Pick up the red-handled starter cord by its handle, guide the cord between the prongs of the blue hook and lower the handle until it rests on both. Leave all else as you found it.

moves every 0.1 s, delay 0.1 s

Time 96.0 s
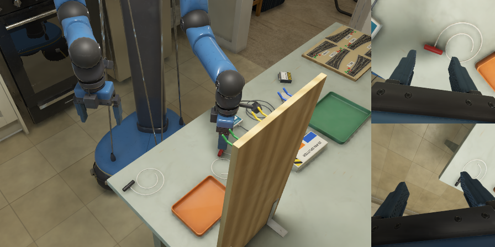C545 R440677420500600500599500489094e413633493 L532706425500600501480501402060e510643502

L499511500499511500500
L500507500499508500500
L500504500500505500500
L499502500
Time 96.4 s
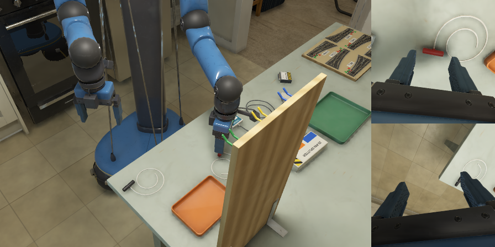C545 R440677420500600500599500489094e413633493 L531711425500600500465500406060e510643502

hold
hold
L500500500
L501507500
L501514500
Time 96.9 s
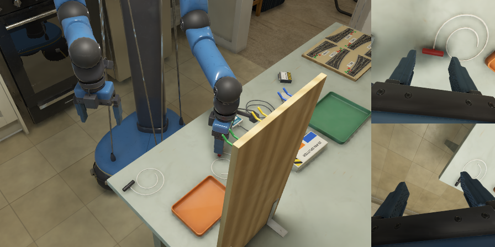C545 R440677420500600500599500489094e413633493 L531711425500600500464500407060e509643502

L500515500
L500514500
L500511500
L500507500
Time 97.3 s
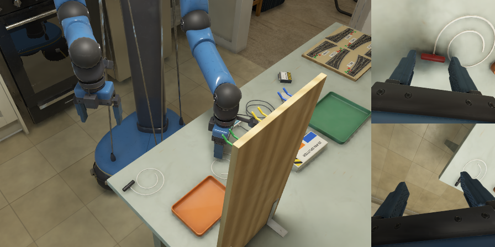C545 R440677420500600500599500489094e413633493 L531718425500600500464500407060e510643501

L500503500
hold
hold
L500500500500500501460
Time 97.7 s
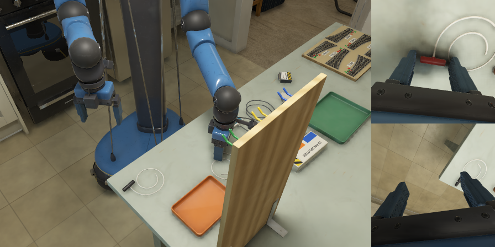C545 R440677420500600500599500489094e413633493 L531720425500600500464500407060e510643500

L500500500500500501460
L500499500500500500460
hold
L499500501500500500460
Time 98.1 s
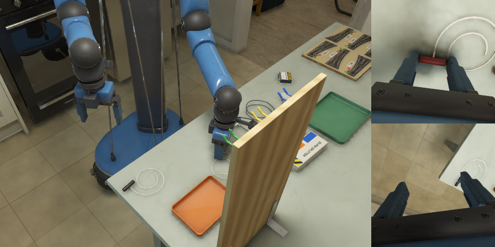C545 R440677420500600500599500489094e413633493 L531720425500600500464500407046e510643500

L500500501500500500490
L500500500500500500490
L500500500500500500490
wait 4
L500493500498497501500
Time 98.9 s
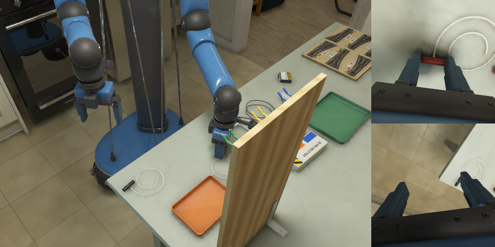C545 R440677420500600500599500489094e413633493 L531720425500600500464500407044e510643500

L500486500496494502500
L500479500494491503500
L500474500492489504500
L500469500490488504500
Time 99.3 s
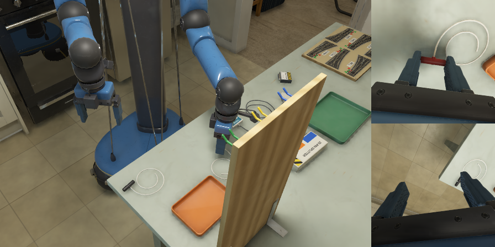C545 R440677419500600500599500489094e413633493 L531713425496600492475492404044e509644504

L500466499490487505500
L500466499490486505500
L499466498490486505500
L499465498489486505500
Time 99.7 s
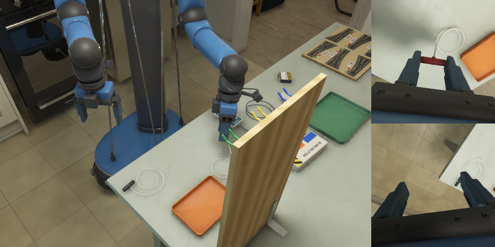C545 R440677420500600500599500489094e413633493 L531700425493597478493478403044e508645513

L499465498489486506500
L499466498489487506500
L500465497489487505500
L499465497489486505500
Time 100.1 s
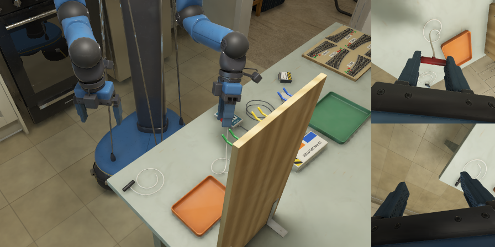C545 R440677420500600500599500489094e413633493 L531682424492591459518461410044e505646519

L499465496489486505500
L498466496489487506500
L498465496489487506500
L498466496489487506500
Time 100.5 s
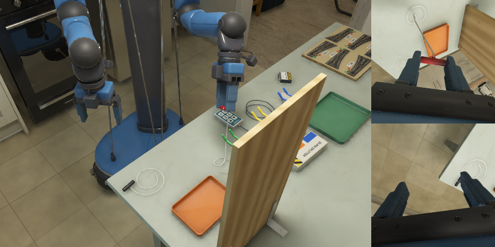C545 R440677420500600500599500489094e413633493 L530667422495582443540449424044e503646524

L498466495489487506500
L498465494489487506500
L498465494489487506500
L497466493489487506500
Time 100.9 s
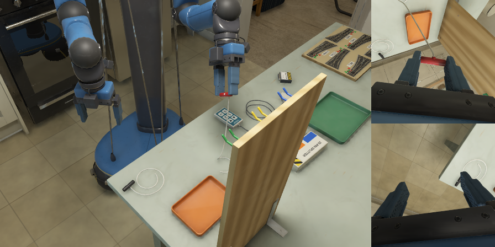C545 R440677420500600500599500489094e413633493 L529651420501571429559442443044e502646527

L497466493488487506500
L497465492488488506500
L496465491488488506500
L496466490488488507500
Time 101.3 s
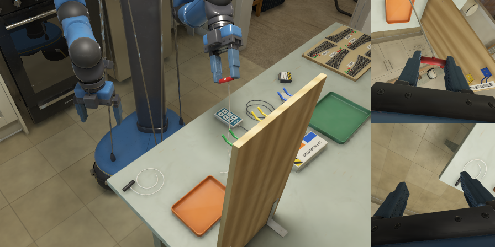C545 R440677420500600500599500489094e413633493 L528636417510558419573441466044e502646528

L496467489488488507500
L495467488488488506500
L495467486488488506500
L495468484488489507500
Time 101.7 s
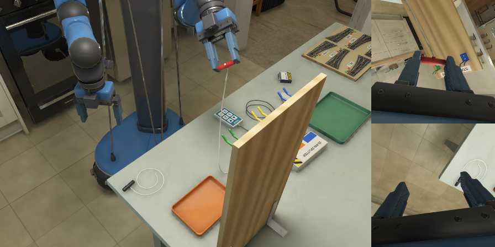C545 R440677420500600500599500489094e413633493 L526621412520544413583445492044e503646524

L495470482487489507500
L495473478487488507500
L496476475488489507500
L500483475489490506500
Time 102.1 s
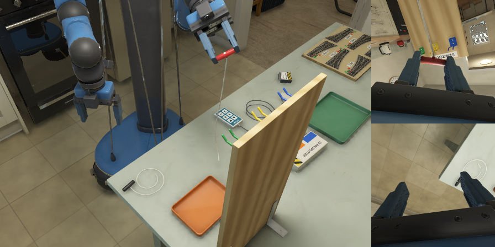C545 R440677420500600500599500489094e413633493 L523609403532530410588456517044e503646515

L505490477491491505500
L506495482493493504500
L505497488495495503500
R500499501 L503499495
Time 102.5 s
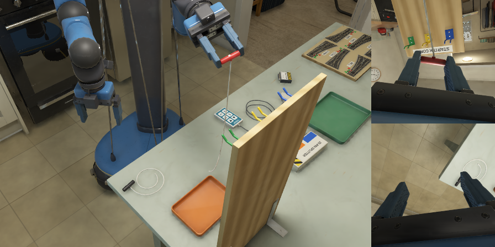C545 R440677419500600500599500489094e413633493 L525605393541521411588465533044e503644506

hold
hold
hold
hold
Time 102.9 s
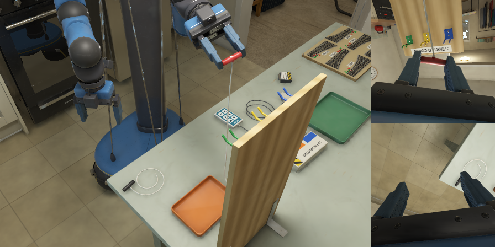C545 R440677420500600500599500489094e413633493 L526605392542521412588466534044e503644505

hold
hold
hold
L500499500
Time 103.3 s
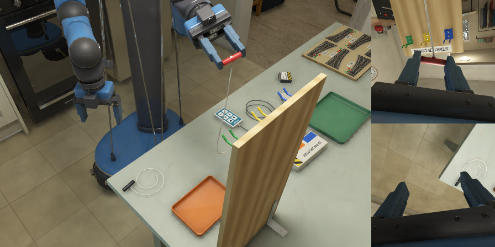C545 R440677420500600500599500489094e412633493 L526605392542521412588466534044e503644505

L502499498498499500500
L507498493495497501500
L512497488493494503500
L516496483490491504500
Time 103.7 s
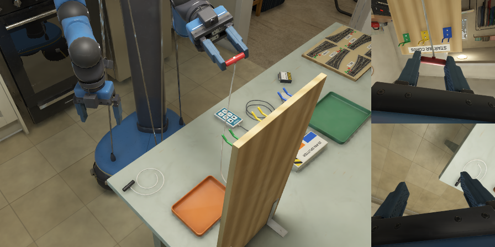C545 R440677420500600500599500489094e413633493 L528604390545517412587469538044e503644505

L519496481488490504500
L519497480488490503500
L519497480488490503500
L519497481487490504500
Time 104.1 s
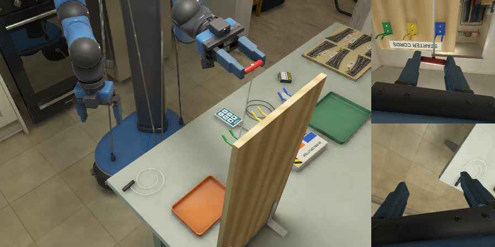C545 R440677420500600500599500489094e413633493 L536603381557505418581482555044e503642498

L519498481487491504500
L519499480489492503500
L519499481492493503500
L517500483496496502500
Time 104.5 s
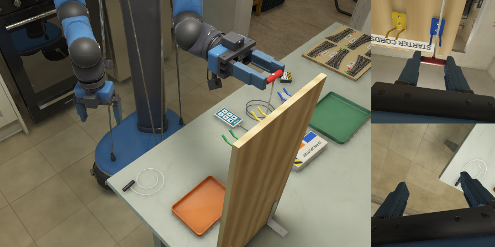C545 R440677420500600500599500489094e412633493 L545602372568495427573498568044e503639489

L515501485
L512503488
L509504492
L505507495
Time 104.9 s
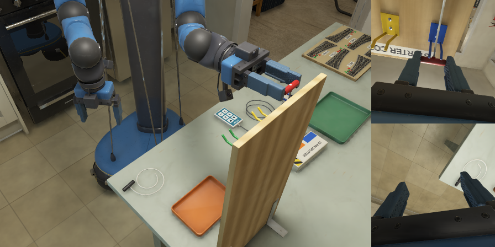C545 R440677420500600500599500489094e412633493 L551603366569494428572500570044e505636483

L503508498
L501507499
L500505500
L500504500
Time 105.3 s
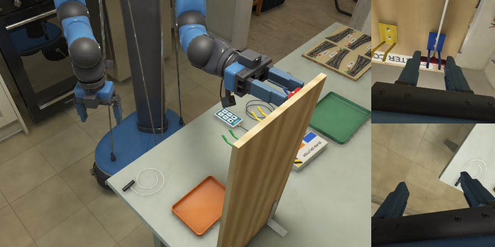C545 R440677420500600500599500489094e412633493 L552606365569494428572500569044e506636482

hold
L500501501
hold
L500501500500500500500
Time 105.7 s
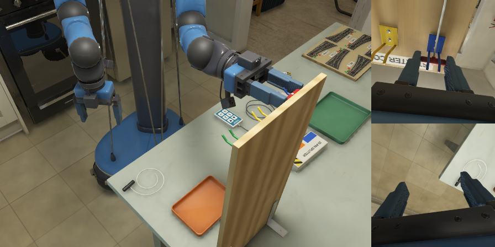C545 R440677420500600500599500489094e413633493 L552607365569494428572500569044e506636483

hold
hold
hold
hold
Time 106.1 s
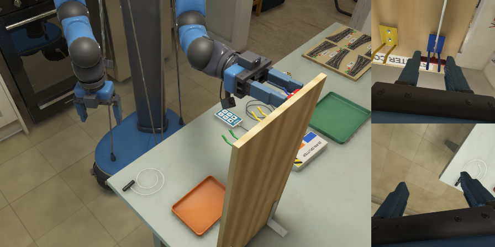C545 R440677420500600500599500489094e413633493 L552607365569493428572500569044e506636483

L500501500500500500524
hold
hold
hold
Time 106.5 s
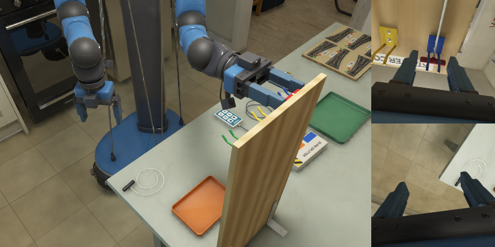C545 R440677420500600500599500489094e413633493 L552607365569493428572500569061e506636483

hold
L500499501
L497499503
L492500509
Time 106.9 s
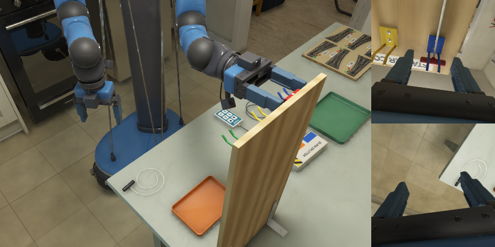C545 R440677420500600500599500489094e413633493 L552607365569493428572500569068e506636483

L486501515
L479501522
L474502526
L473502527500500500500
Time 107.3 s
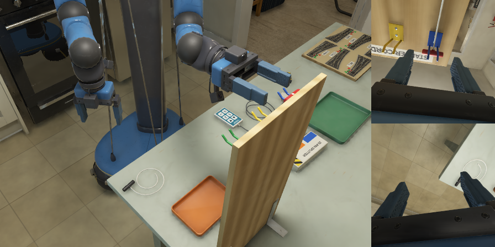C545 R440677420500600500599500489094e413633493 L544608373569494428572500569068e504639489

L477501524
L483501519
L489501512
L495500505
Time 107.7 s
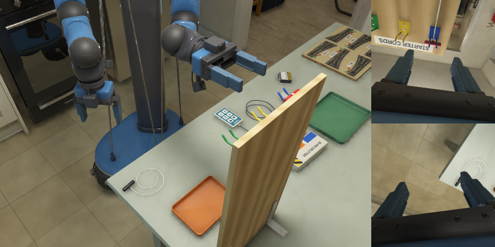C545 R440677420500600500599500489094e413633493 L535609382569494428572500569068e501642498

hold
hold
L500500500
hold
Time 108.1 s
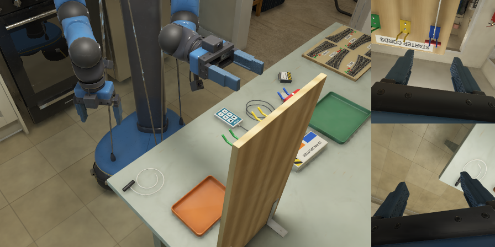C545 R440677420500600500599500489094e413633493 L535609383569494428572500569068e501642499

hold
hold
hold
hold
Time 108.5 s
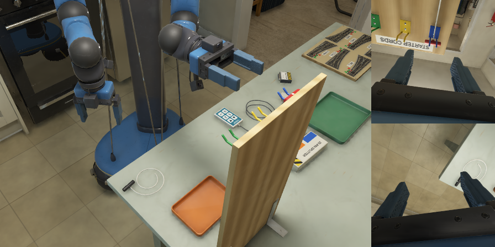C545 R440677420500600500599500489094e413633493 L534609383569494428572500569068e501642499

done
